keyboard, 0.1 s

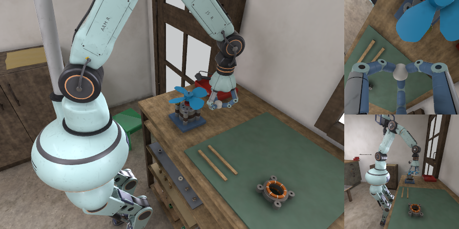R 188 502 670, 0 100 0, 72 0 69, 24, tips 0 -22 131, 16 8 132, -17 9 132. Base. Camera 666, 1 63 77, 100 -1 0

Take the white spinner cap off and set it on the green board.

> d14 f13 s12 x15
